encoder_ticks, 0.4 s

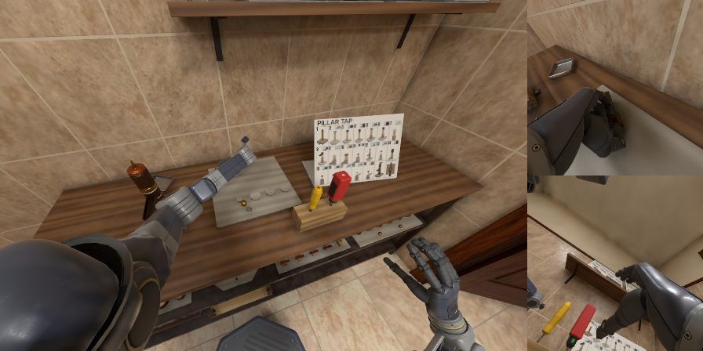R joints 84 -6 -34 87 127 -103 -97, 377 -237 175, 70 71 7, -12 2 99, 96, tips 15 -12 123, 21 106 124, 4 106 125, -13 107 122, -28 104 102. L joints 24 61 -63 39 8 -79 125, 683 386 9, 40 6 -91, 14 -99 0, 11, tips 18 -28 107, 18 -65 107, 6 -44 69, -10 -40 62, -21 -39 56. Torso joints 548. Base. Head 18 44. Camera 111 26 613, 68 22 -70, 31 -95 0
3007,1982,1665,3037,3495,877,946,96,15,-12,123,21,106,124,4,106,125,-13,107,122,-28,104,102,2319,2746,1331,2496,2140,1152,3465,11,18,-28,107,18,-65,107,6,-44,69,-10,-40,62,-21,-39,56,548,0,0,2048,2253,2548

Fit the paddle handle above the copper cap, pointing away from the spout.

3007,1982,1665,3037,3495,877,946,96,15,-12,123,21,106,124,4,106,125,-13,107,122,-28,104,102,2320,2747,1333,2498,2142,1151,3462,0,18,-36,103,20,-56,104,6,-44,65,-10,-41,58,-21,-39,53,548,0,0,2048,2253,2548
